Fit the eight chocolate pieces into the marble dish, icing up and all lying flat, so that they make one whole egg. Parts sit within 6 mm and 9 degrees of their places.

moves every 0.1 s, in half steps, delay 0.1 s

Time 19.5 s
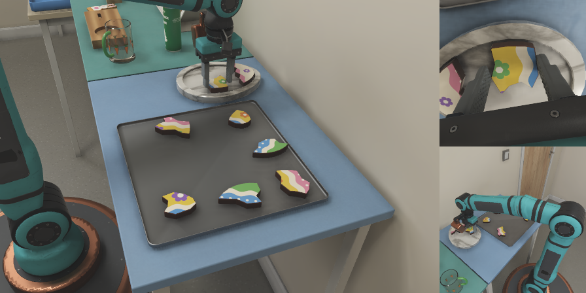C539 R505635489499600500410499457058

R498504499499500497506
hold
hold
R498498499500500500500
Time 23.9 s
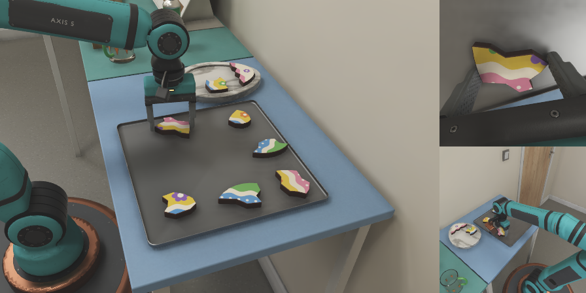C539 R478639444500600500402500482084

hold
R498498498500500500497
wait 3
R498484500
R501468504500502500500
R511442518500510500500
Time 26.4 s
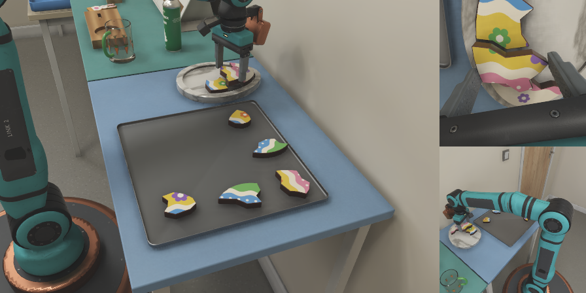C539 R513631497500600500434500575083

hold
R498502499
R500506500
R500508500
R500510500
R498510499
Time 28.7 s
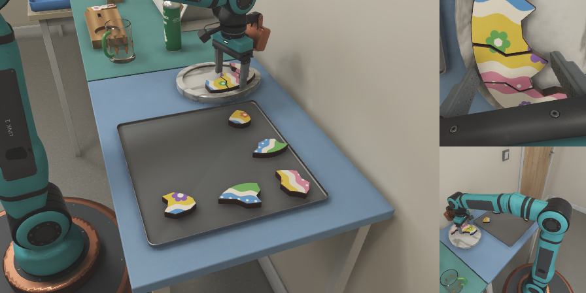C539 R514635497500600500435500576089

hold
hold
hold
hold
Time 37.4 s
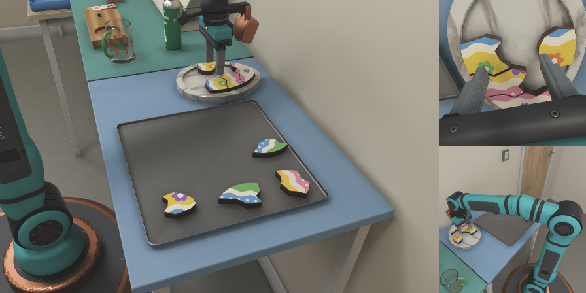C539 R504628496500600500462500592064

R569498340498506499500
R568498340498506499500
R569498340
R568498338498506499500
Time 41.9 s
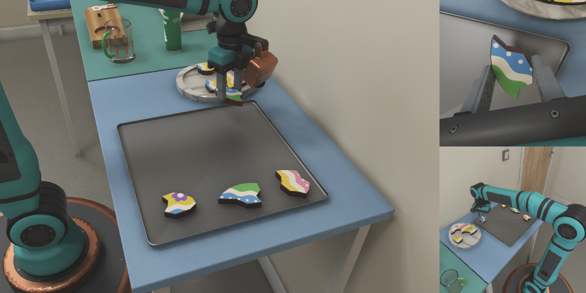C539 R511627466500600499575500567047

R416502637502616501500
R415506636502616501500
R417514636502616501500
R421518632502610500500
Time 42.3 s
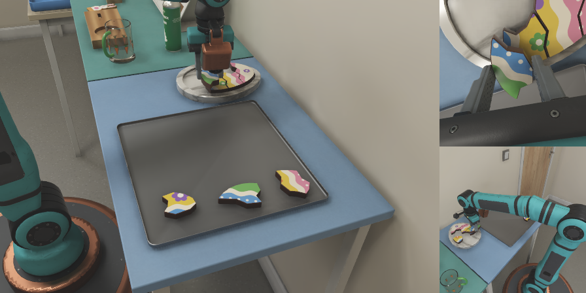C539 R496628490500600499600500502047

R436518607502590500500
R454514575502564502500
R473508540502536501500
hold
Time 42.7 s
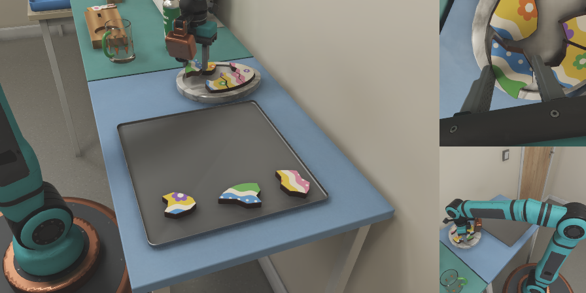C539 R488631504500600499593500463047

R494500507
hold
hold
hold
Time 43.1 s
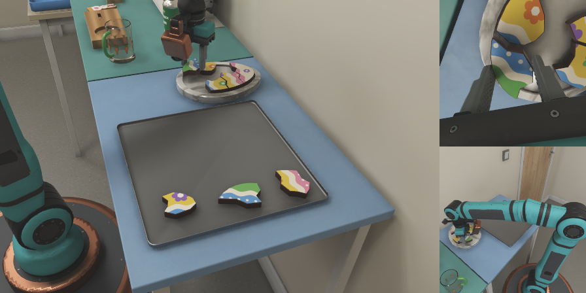C539 R487631506500600500591500459047

hold
R499500498
R501504497
R501508497
R499510498
R499510498
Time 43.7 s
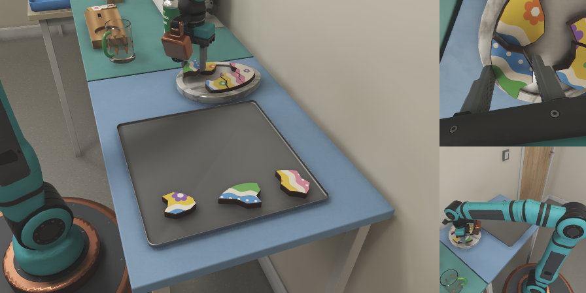C539 R487632505500600500591500459047

R497510499
R499510498
R497512499
R499512498
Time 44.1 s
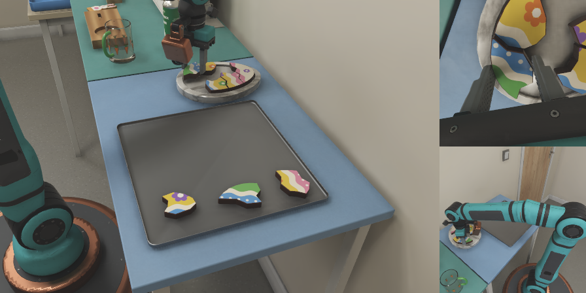C539 R487634505500600500591500459047

R497510499
R499506498
R499504498500500500510
R499502498500500500506
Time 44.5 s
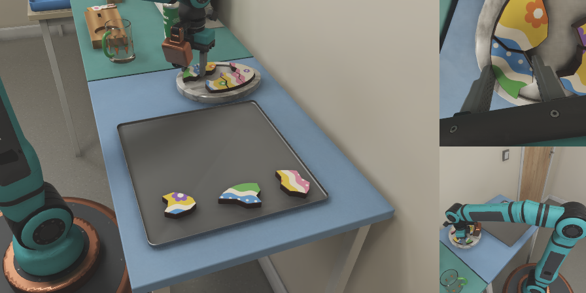C539 R487636505500600500591500459047

hold
hold
hold
R500494500
R500490500
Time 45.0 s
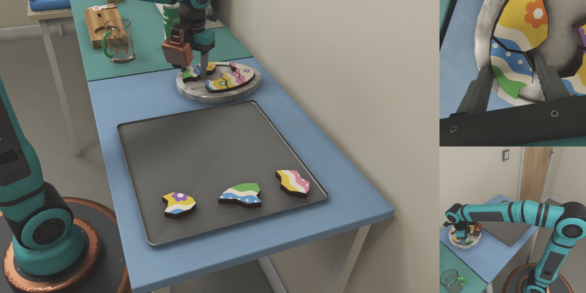C539 R487636505499600500591500459053

R497488499
R497488499
R497488499
R499488498
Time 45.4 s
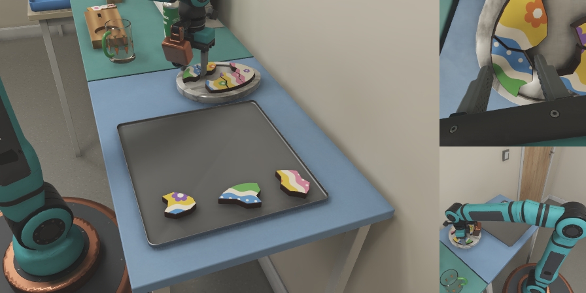C539 R487635505500600500591500459053

R499490498
hold
hold
hold
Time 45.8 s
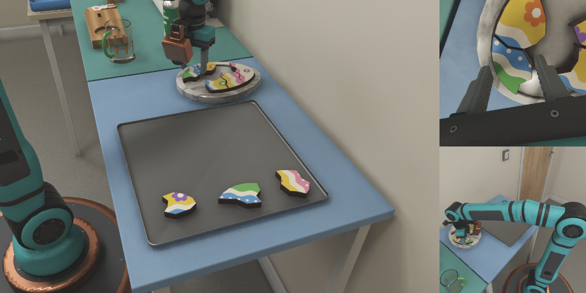C539 R487634505499600500591500459053

R498490496
R501480488500504500519
R509468461500510500500
R519462426500518500500
R531466386499526498500
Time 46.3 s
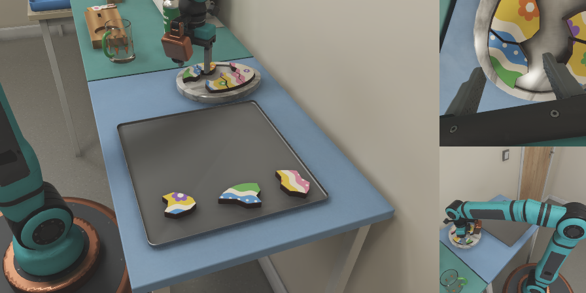C539 R489630501499600500590501456072

R539478358499534498500
R544490342499538498500
R545496335500540500500
R547498333500540500500
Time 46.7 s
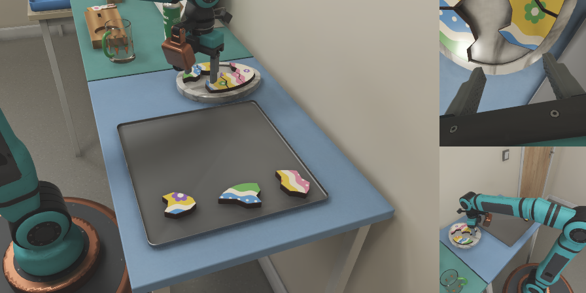C539 R494628481500600500581500442072

R548498331499540498500
R548498331497540500500
R547500332497540500500
R547500332497540500500
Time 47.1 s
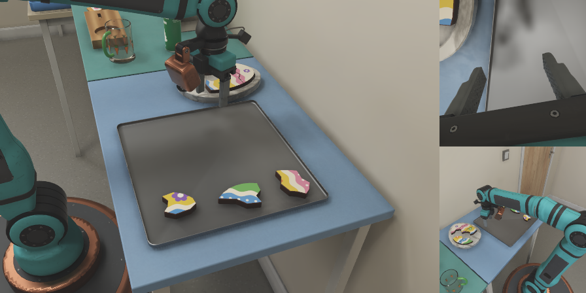C539 R503628452499600501565501424072

R545500331497540500500
R546498331498540499500
R546500330498540499500
R547502330498540499500
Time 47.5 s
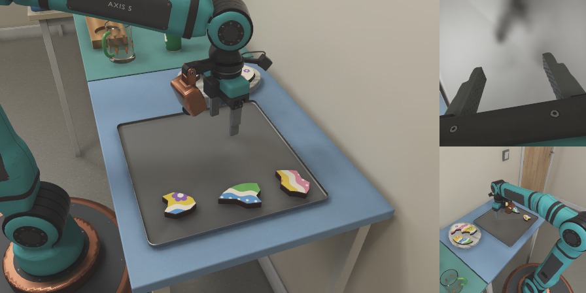C539 R509628430499600501550501413072

R547506332496540498500
R547516334496538500500
R543522345496536500500
R532522376498530499500
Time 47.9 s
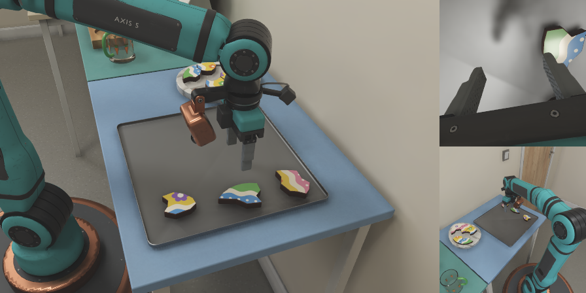C539 R518630401500600501528501404072

R521518413498522499500
R512510451
hold
R502500492
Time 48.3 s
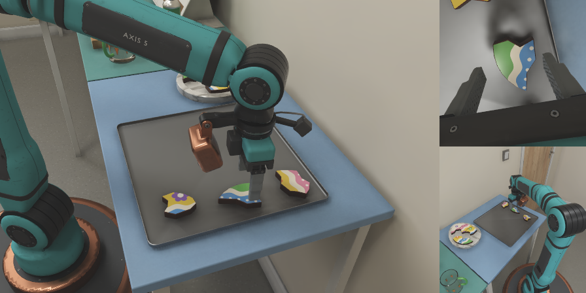C539 R521632390500600500519500402072

hold
hold
hold
R498510502
R498522502
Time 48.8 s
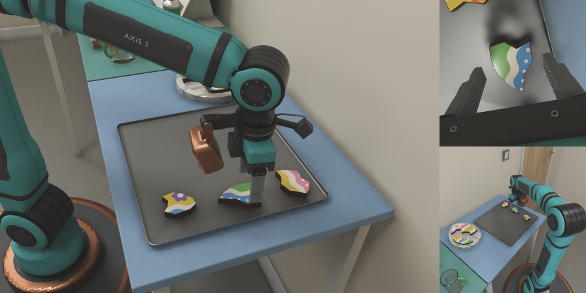C539 R521632389500600500519500402072

R498532502
R498532502
R498526502
R498518502
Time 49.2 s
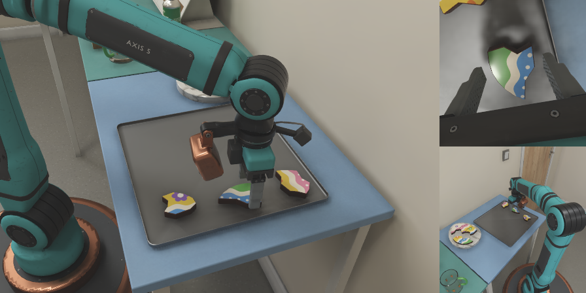C539 R521638390500600500519500402072

R498510500
hold
hold
hold
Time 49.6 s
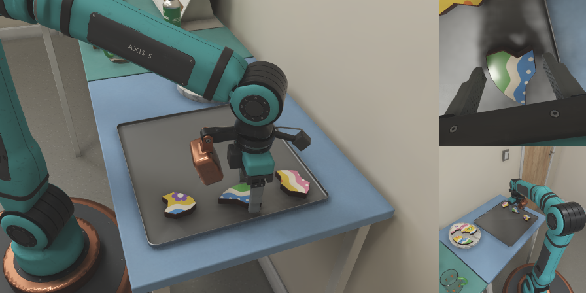C539 R521639389500600500519500402072

R498498502500500500481
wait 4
R498496502500500500496
hold
hold
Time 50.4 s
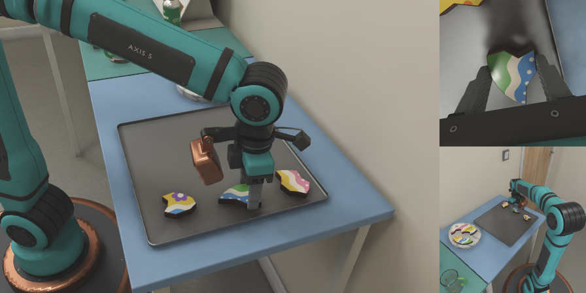C539 R521639390500600500519500402055

hold
R496498499
hold
R494498499
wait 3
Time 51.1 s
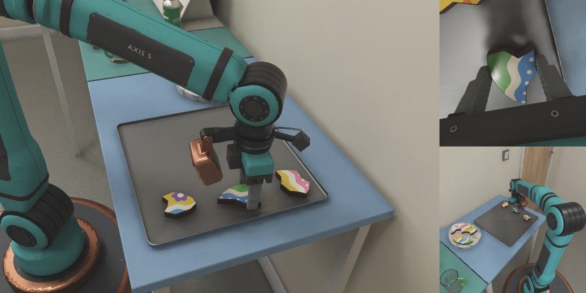C539 R521639389500600500519500402055

hold
R498484502
R497466506500498500500
R491442525500488498500
R482426552500472498500
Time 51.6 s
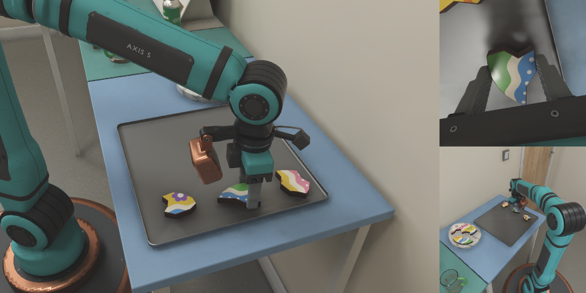C539 R521637390499600500519500402055

R468436594500448500500
R457454632500428500500
R450476656500414500500
R446488668502408501500
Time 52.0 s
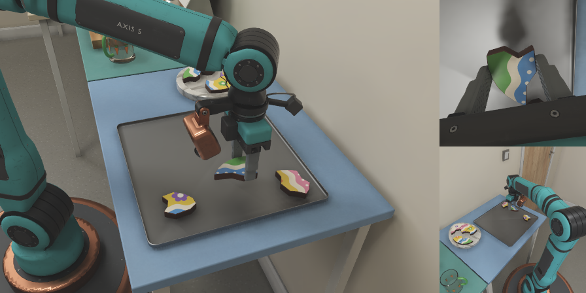C539 R516628404500600499545500411055

R445496672502404501500
R444498674503402500500
R445498674503402500500
R444498674503402500500
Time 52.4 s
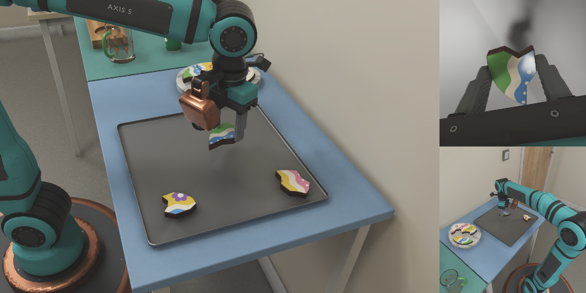C539 R508627431500600499583500445055

R445498674503404501500
R446500675503404501500
R444502676502404499500
R443506674502402500500
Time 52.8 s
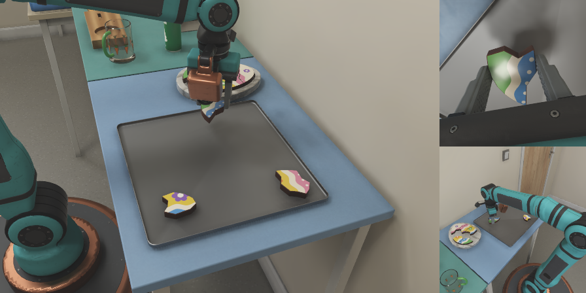C539 R500627458500600499600500494055

R445512672502404500500
R447518660502410500500
R458520628502428501500
R471516590502450501500
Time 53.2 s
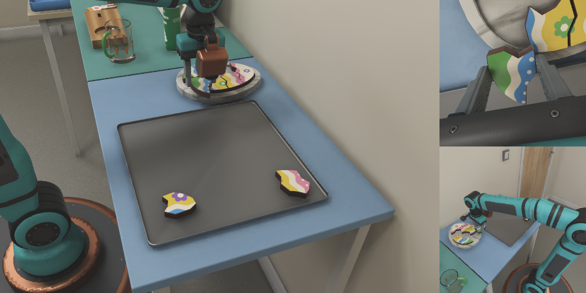C539 R492629484500600499590500543055

R482508550502472501500
hold
hold
hold
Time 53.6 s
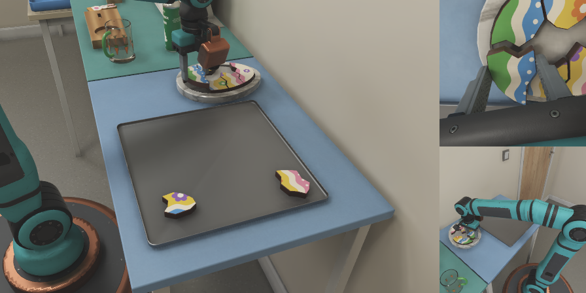C539 R489631492500600500582500558055

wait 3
R500498500
R503498500
hold
hold
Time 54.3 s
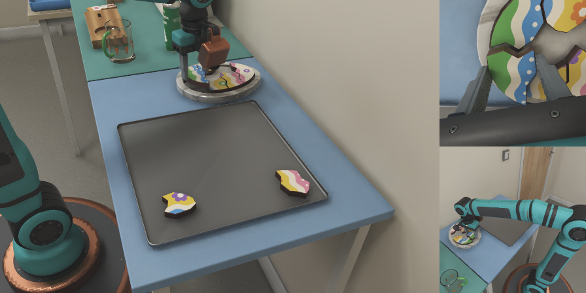C539 R490631493500600500581500558055

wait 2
R498498499
R498502499
R498506499
R498510499
R498510499
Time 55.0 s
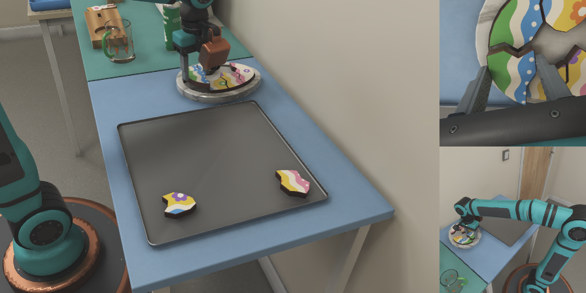C539 R490632493500600500581500558055

R498510499
R498510499
R498510499
R498510499
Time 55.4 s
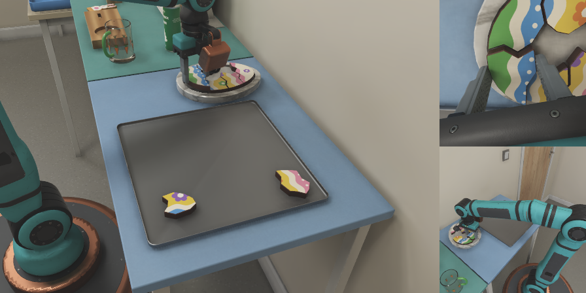C539 R490634493500600500581500558055

R498510499
R498510499
hold
R498504499500500500510
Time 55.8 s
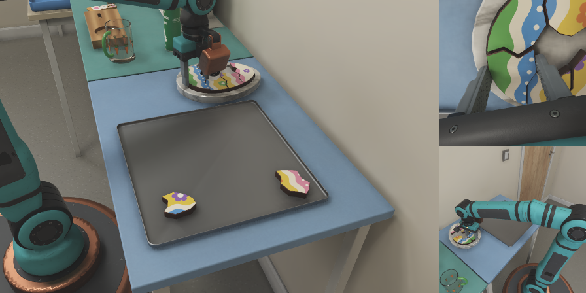C539 R490636493500600500581500558055

R498500499500500500506
hold
hold
hold
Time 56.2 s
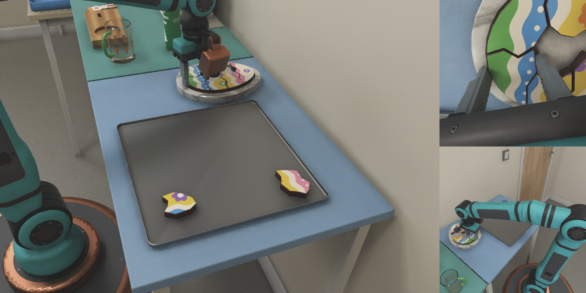C539 R490636493500600500581500558055

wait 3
R498496499
R498494499
R498490499
R498488499
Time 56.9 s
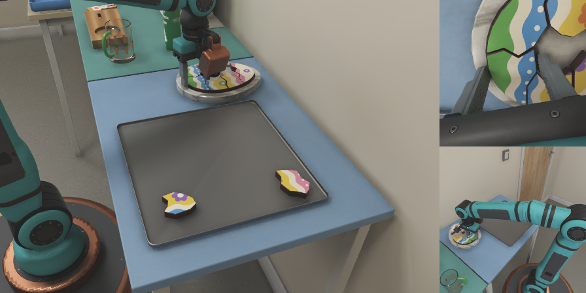C539 R490636493500600500581500558061

R498486499
R498486499
hold
R498492499
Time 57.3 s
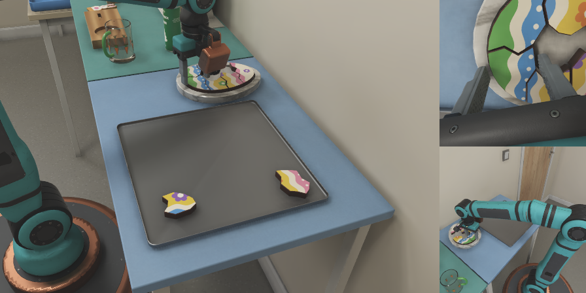C539 R490634493500600500581500558061

hold
hold
hold
R500490497
R504480491500498500518
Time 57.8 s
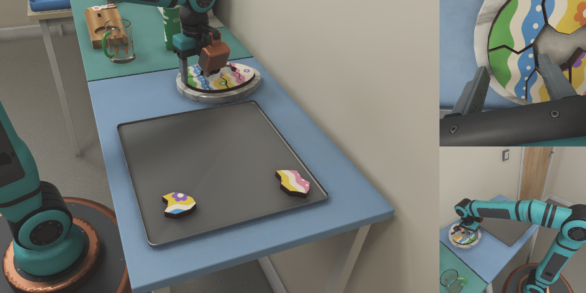C539 R490634493500600500581500558061

R518468464501490498500
R536462432501482498500
R558468397500472500500
R572478371500466500500
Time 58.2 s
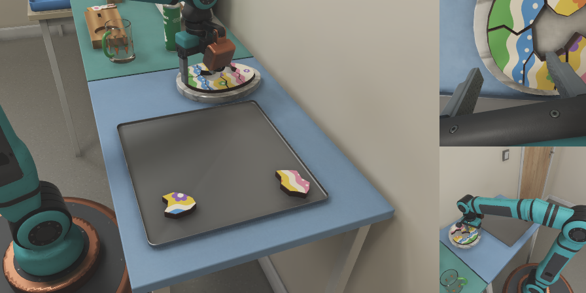C539 R493629487500600500578500563079

R581490357500462500500
R585496349500462500500
R585498347499460499500
R585500345499460498500
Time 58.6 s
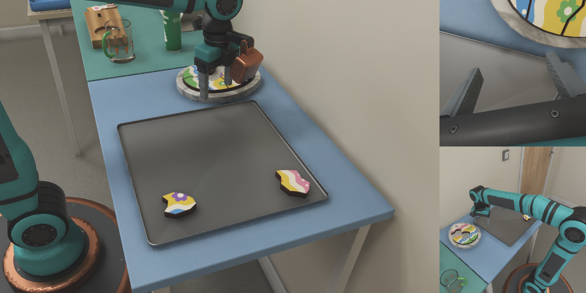C539 R507628463499600501562500579079

R585498346499460498500
R585498345499460498500
R585500346497460499500
R586500345497460499500
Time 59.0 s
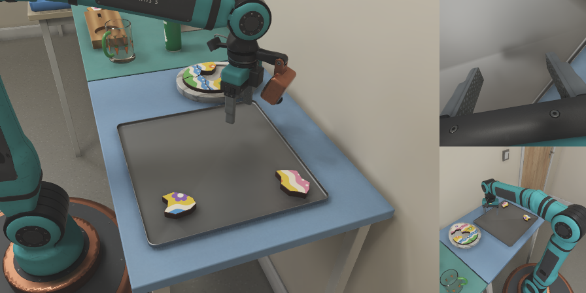C539 R519628442499600501546499589079

R585502346497460499500
R586506347499460498500
R583516350499460498500
R577522358498462499500
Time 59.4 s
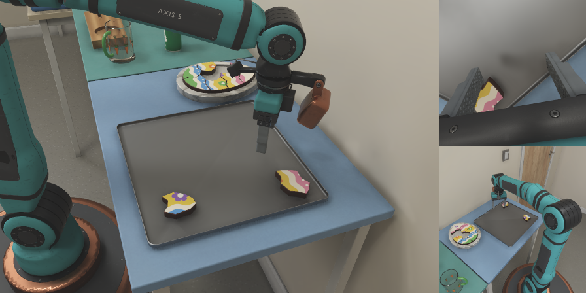C539 R534629415499600501523499597079

R562522387498470499500
R542518419498478498500
R522510457
hold
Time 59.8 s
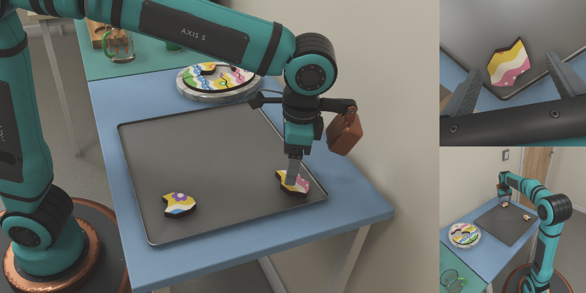C539 R542632401499600501510499600079

R501500494
R500498498
hold
hold
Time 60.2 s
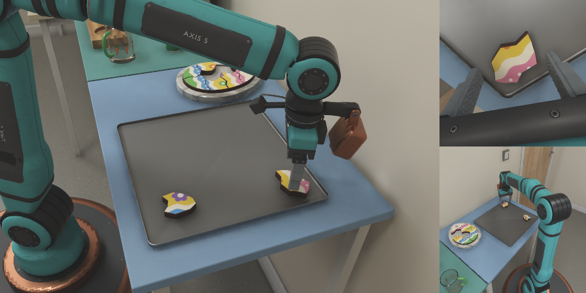C539 R543632399500600500508500600079

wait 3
R496496502
hold
hold
R498508502
R498520502
R498528502
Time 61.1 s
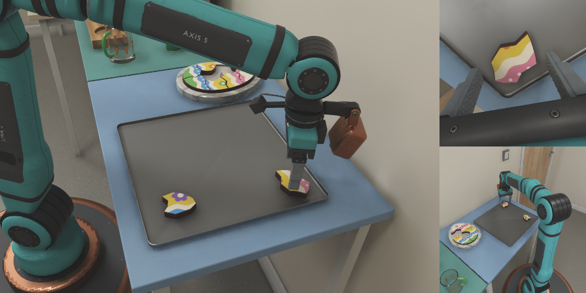C539 R543633399500600500508500600079

R496530502
R496522502
R496516500
R498508500
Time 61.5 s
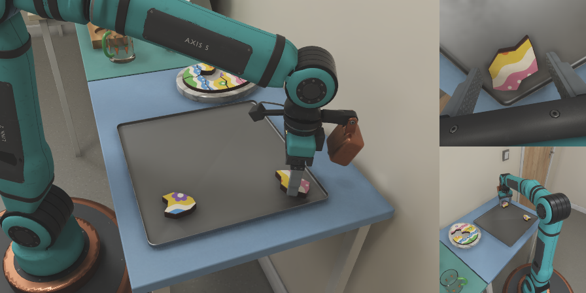C539 R543637400500600500508500600079

hold
hold
R498498500500500500480
hold
